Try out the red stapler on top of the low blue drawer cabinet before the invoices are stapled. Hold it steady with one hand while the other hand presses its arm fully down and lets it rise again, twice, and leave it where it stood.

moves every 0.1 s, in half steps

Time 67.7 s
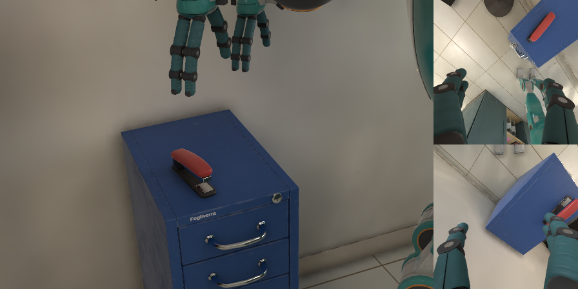C529 R512627579499600500456500410126t500425646i512574647m488574647e579594601 L489596484500600500544500590126t500575645i512426647m488426647e518541414

Rt500501500i500499500m500499500 Lt500499500i500501500m500501500
R499504496501500502500t500505500i500495500m500495500 L498502506500502500500t500491500i500509500m500509500
R497508489502498507500e505502503 L496508515500504500500t500488500i500512500m500512500
R496514478503498511500t500504500i500496500m500496500e508504508 L490516530501508502500t500489500i500511500m500511500
R492520469506498516500t500504500i500496500m500496500e509508505 L486522544501514502500t500492500i500511500m500511500
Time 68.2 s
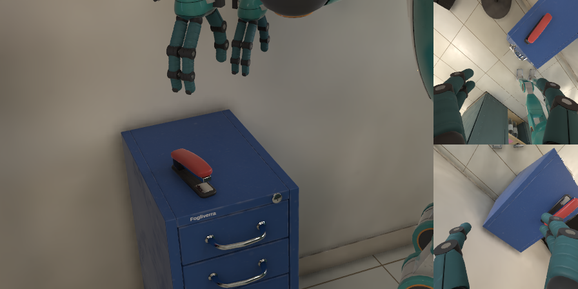C529 R511629576493600502457499410120t500431646i512568647m488568647e580595601 L488598488499600501548500588106t500562646i512439647m488439647e516543417

R489528458507496519500i500496500m500496500 L483532556501516502500t500494500i500511500m500511500
R485528448507496520500t500503500i500496500m500496500 L479540563501516502500t500494500i500511500m500511500
R483528441507496520500t500503500i500496500m500496500 L478548567503516503500t500494500i500511500m500511500
R483526440509496521500i500496500m500496500 L480554567503516503500t500493500i500511500m500511500
R482522437509496521500t500503499i500497499m500497499 L478554567503514503500t500492500i500510500m500510500
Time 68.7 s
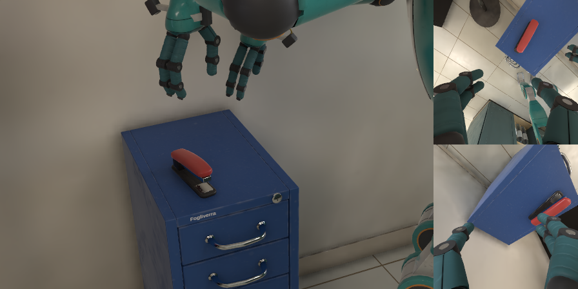C529 R506637562475596509461499408108t500436646i512561647m488561647e582599596 L482610506497600503561499579080t500553646i512456647m488456647e509554431

R482520437507496520500t500503499i500497499m500497499 L479556565503514503500t500492500i500504500m500504500
R482516437507496520500t500503500i500496500m500496500 L479558563503516503500t500491500i500503500m500503500
R482514435507496520500t500504500i500495500m500495500 L482560561501516502500t500496500i500501500m500501500
R482512435507496520500t500504500i500495500m500495500 L482562559501516502500t500495499i500508499m500508499
R482510435507496520500t500504500i500495500m500495500 L482564559503516503500t500499500i500501500m500501500
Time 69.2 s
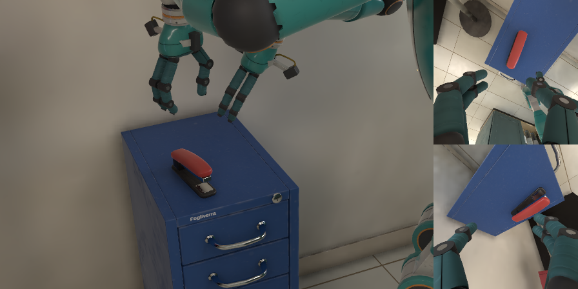C529 R501640546459590514464498407097t500441645i512555647m488555647e581601586 L478624521497600505570499571066t500544646i512461647m488461647e506564447

R481510433507496520500t500503500i500495500m500495500 L483566557503516503500t500494499i500504499m500504499
R480508435509496521500t500503500i500495500m500495500 L481566555503516503500t500498500i500498500m500498500
R482510435509496521500t500504500i500495500m500495500 L481566555503516503500i500498500m500498500
R482510435507496520500t500504500i500495500m500495500 L484568554503514503500
R483510440507496520500t500504500i500495500m500495500 L485564548503514505500
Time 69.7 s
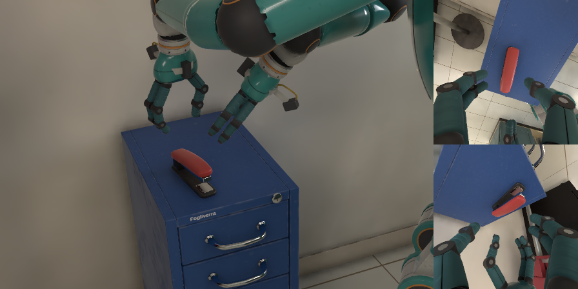C529 R495643527441578519468499405084t500447645i512547646m488547646e579601574 L473644537496600508581499559062t500541646i512461646m488461646e507572464

R483510446507496520500t500504500i500495500m500495500 L487558540503516505500
R487512455507496519500t500504500i500495500m500495500 L489550532503516503500
R491514464506496516500t500504500i500495500m500495500 L491540527501512502500
R495512474505498514500t500504500i500495500m500495500 L495530519501510502500
R496508482504498509500t500504500i500495500m500495500 L496522514
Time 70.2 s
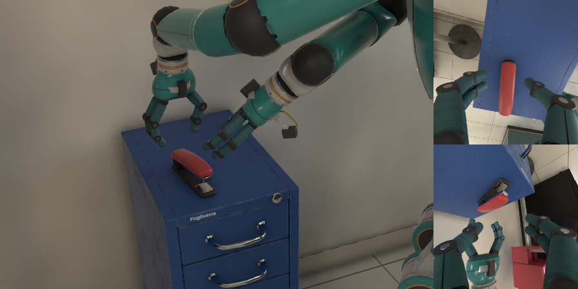C529 R492646517429567522471500404071t500452645i512540646m488540646e579600564 L470655545494599510587500548063t500541646i512461646m488461646e509577476

R498506491t500504500i500495500m500495500 L498514506502504501500
R499502496t500504500i500495500m500495500
Rt500505500i500495500m500495500 L500500500500500500500
Rt500505500i500495500m500495500
Rt500505500i500495500m500495500
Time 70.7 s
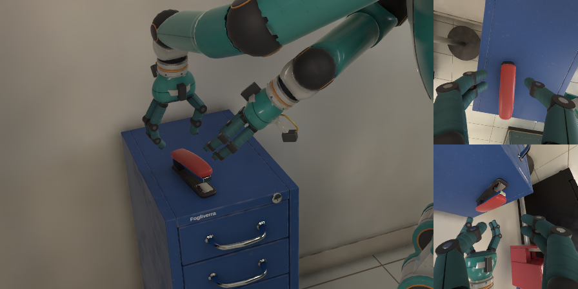C529 R492647516428566521472500404057t500459645i512533647m488533647e579600562 L470656546494599511588500548063t500541646i512461646m488461646e510578477

Rt500505500i500495500m500495500
Rt500505500i500495500m500495500
Rt500505500i500495500m500495500
Rt500505500i500495500m500495500
Rt500505500i500495500m500495500
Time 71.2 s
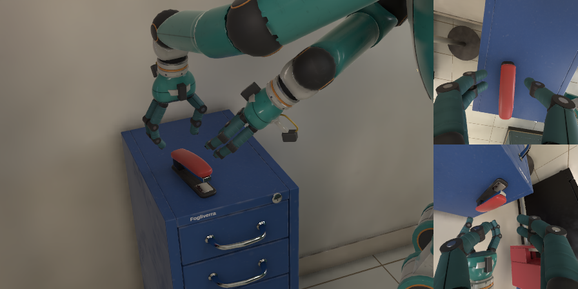C529 R492647517428566521472500404042t500467645i512526647m488526647e579600563 L470656546494599511588500548063t500541646i512461646m488461646e510578477

Rt500505500i500495500m500495500
Rt500505500i500495500m500495500
Rt500505500i500495500m500495500
Rt500505500i500495500m500495500
Rt500505500i500495500m500495500
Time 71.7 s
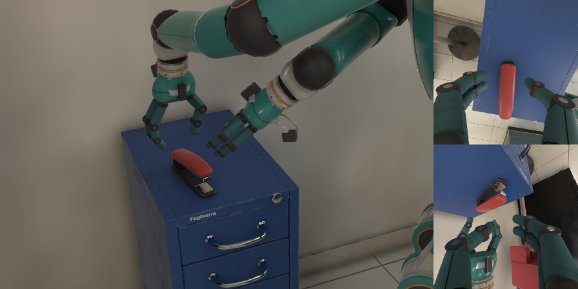C529 R492647517428566521472500404029t500473645i512520647m488520647e579600563 L470656546494599511588500548063t500541646i512461646m488461646e510578477

Rt500505500i500495500m500495500
Rt500505500i500495500m500495500
R500500500499500502500t500505500i500495500m500495500
Rt500505500i500495500m500495500
Rt500505500i500495500m500495500
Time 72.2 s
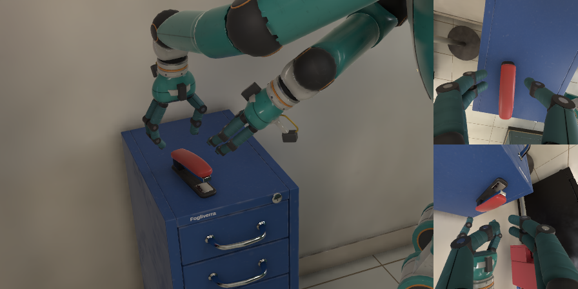C529 R492647517428566521472500404014t500481645i512512647m488512647e579600563 L470656546494599511588500548063t500541646i512461646m488461646e510578477

Rt500505500i500495500m500495500
Rt500505500i500495500m500495500
Rt500505500i500495500m500495500
Rt500505500i500496500m500496500
R499500502499500498500t500505500
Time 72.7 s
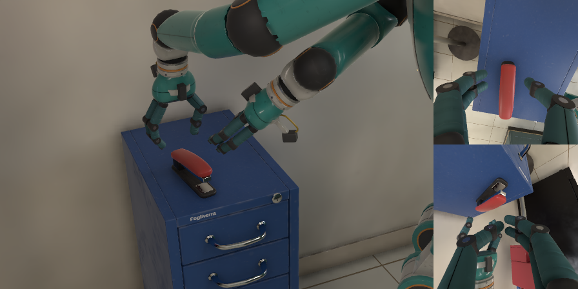C529 R492647517428566521472500404000t500489645i512505647m488505647e579600563 L470656546494599511588500548063t500541646i512461646m488461646e510578477

R497500503493498496500t500505500 L501500502
R496500507487498494500t500505500 L503502505
R495500509484498491500t500506497i500494497m500494497 L503502505
R495500511482498491500t500516491i500486493m500486493 L503500503
R495500509481496493500t500520488i500483491m500483491 L503500503
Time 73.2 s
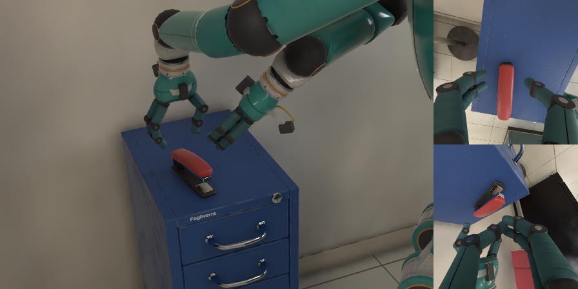C529 R491647518432573511473489404000t500496644i512501645m488501645e580601567 L471656546494599511588500548063t500541646i512461646m488461646e510578478

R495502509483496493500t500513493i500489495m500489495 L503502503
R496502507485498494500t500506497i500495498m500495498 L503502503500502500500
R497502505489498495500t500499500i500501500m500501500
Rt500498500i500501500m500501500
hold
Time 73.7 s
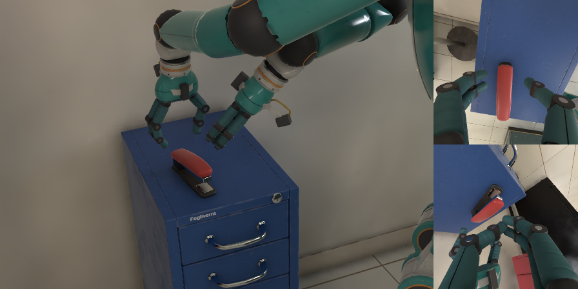C529 R490647519435576502474480405000t500494644i512502646m488502646e580602572 L471657547494599511588500547063t500541646i512461646m488461646e510578478

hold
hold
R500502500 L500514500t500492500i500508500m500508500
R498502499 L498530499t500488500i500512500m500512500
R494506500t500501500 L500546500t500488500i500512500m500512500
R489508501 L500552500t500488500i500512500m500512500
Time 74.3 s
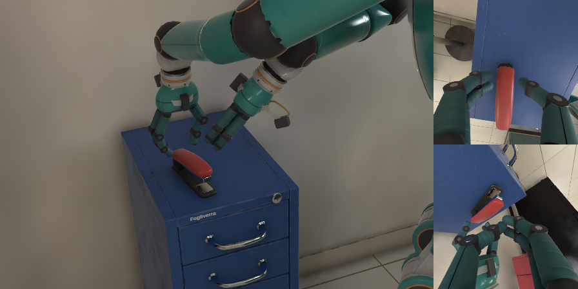C529 R489648519435576502474481405000t500494644i512502646m488502646e580602571 L471664547495599511588500547040t500529646i512472647m488472647e512580480

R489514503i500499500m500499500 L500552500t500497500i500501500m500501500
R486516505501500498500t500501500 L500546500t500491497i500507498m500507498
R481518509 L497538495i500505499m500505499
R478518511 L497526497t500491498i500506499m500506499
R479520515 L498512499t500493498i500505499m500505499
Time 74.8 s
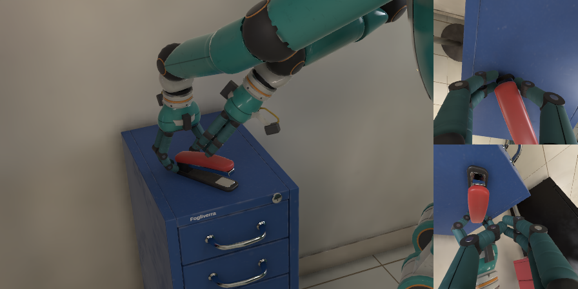C529 R485652521436577502474481405000t500494644i512502646m488502646e578600570 L471673547495599511588500547025t500522644i512480645m488480645e516584486

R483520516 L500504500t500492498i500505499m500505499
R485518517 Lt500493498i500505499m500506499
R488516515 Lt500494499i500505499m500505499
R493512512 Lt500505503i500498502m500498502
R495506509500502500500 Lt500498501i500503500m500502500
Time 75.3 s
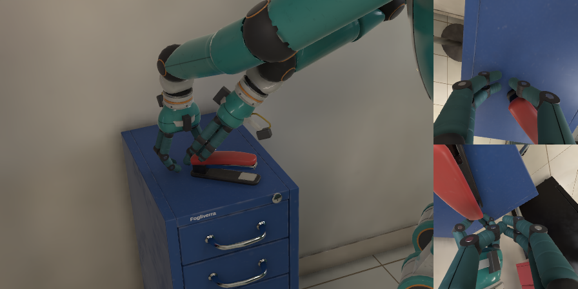C529 R482656526436577502474481405000t500494644i512502646m488502646e577599570 L471674547494599511588500547014t500515643i512484645m488485645e516584487

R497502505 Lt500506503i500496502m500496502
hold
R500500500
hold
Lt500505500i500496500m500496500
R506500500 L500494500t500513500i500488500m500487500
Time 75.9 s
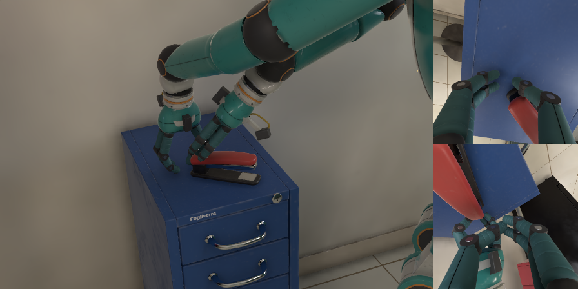C529 R481657526436576503473481406000t500494644i512502646m488502646e577599569 L471674547494599511588500547022t500520645i512481647m488481647e516584487

R513500497 L498488499t500520500i500480500m500480500
R524498496 L496480501t500517500i500482500m500482500
R531496494 L498472501500498500500
R535496493 L498468499500492500500
R536496491 L500466500500486500500
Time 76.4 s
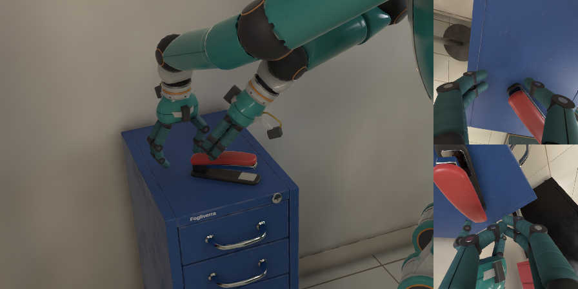C529 R488656525436577503473481405000t500494644i512502646m488502646e581603572 L471668547494599510587500549063t500540645i512461647m488461647e514582483

R537496493 L502466499500478500500
R537496493 L507466498500472500500
R535496493 L510468494500468500500
R533498494 L514472493500466500500e496502476
R528498495 L521478491500466500500
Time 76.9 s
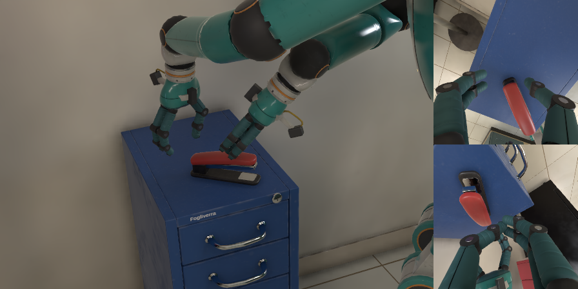C529 R497655523436577503474481405000t500494644i512502646m488502646e587607575 L472660546492599509574500567064t500541645i512460647m488460647e511580477

R524498496 L526484488500466500500
R516498496 L528490489500468500500
R511500497 L530496487498468499500
L528500489498468499500
L523500492500468500500
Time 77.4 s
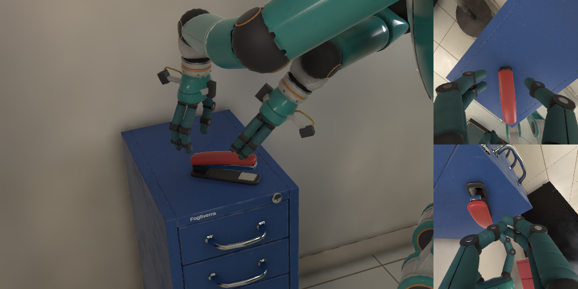C529 R502655522436577503474481405000t500494644i512502646m488502646e589609576 L480657543489599505548501588064t500541645i512460647m488460647e512582471

L517502492500474500500
L510502494500484500500
L505500497500492500500
hold
hold
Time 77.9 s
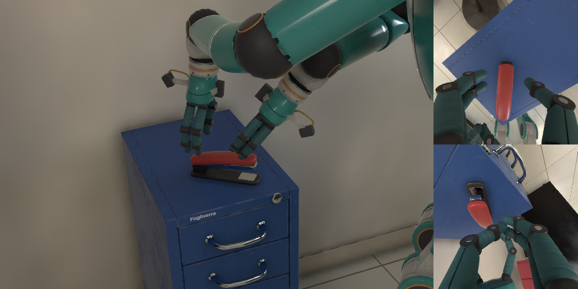C529 R502655522436577503474481405000t500494644i512502646m488502646e589609576 L483657541488599504535500594064t500541645i512460647m488460647e512583469

hold
L499514502t500492500i500508500m500508500
L499528502501502498500t500496500i500503500m500503500
L500542500t500485498i500511499m500511499
L499548502t500495500i500505500m500505500
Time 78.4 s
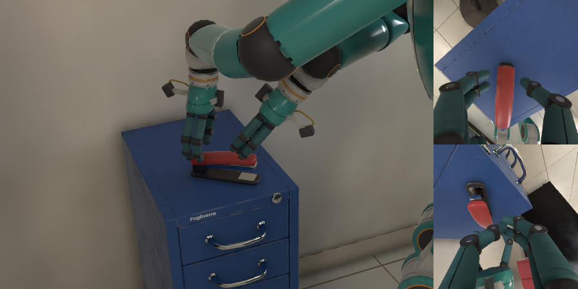C529 R502655522436577503474481405000t500494644i512502646m488502646e589609576 L482663542489599504535500593046t500531645i512468646m488468646e514585471

L499550502t500497500i500505500m500505500
L500544500t500491498i500508499m500508499
L501532498t500500501i500501500m500501500
L500520500500500500500
L500510500t500505501
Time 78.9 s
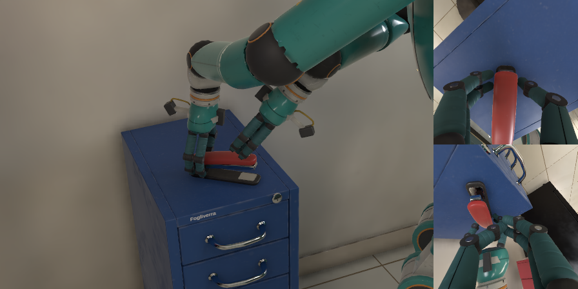C529 R502655522436577503474481405000t500494644i512502646m488502646e589609576 L482672542489599504536500593041t500529646i512471646m488471646e516589474

L500504500
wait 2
Lt500496500i500504500m500504500
Lt500488500i500512500m500512500
Lt500488500
Lt500498500i500501500m500501500
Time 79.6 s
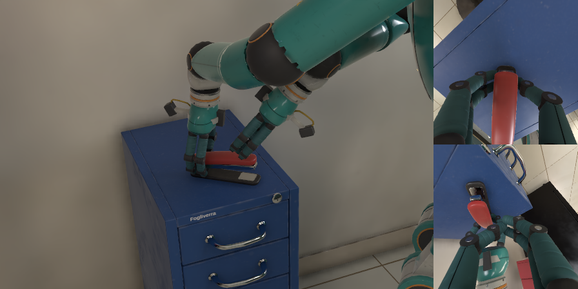C529 R502655522436577503474481405000t500494644i512502646m488502646e589609576 L482673542489599504536500593025t500521645i512479646m488479646e517589474

Lt500495498i500504499m500504499
Lt500489495i500508497m500508497
Lt500486494i500511496m500511496
Lt500487495
Lt500487496i500511497m500511497
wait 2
R496498501 L498494501500502500500t500486495
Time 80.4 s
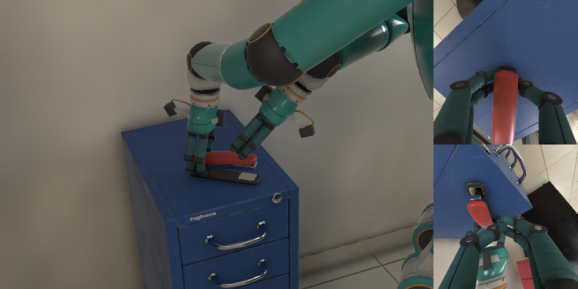C529 R502655522436577503474481405000t500494644i512502646m488502646e589609576 L482673542489599504536500593023t500520645i512480646m488480646e517589474

R493498502 L498490501500504500500
R489498503 L495490503500508500500
R485498502 L493494502500514500500
R481498503 L486496505500522500500
R476498504 L484498506500528500500
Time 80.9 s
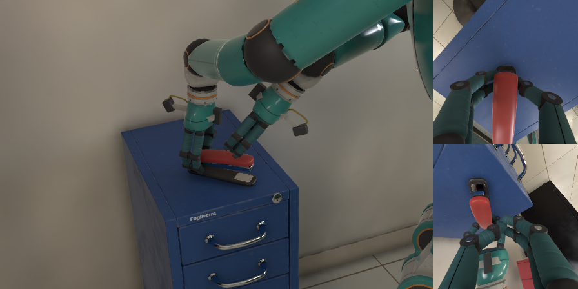C529 R499654523436577503473481405000t500494644i512502646m488502646e587607575 L481671542490599505543500590023t500520645i512480646m488480646e516587475

R472496505 L483498508500532500500
R472498505 L481498507500534500500
R469500506 L481498507500536500500
R469500506 L481500507500536500500
R469502506 L481500507501536498500
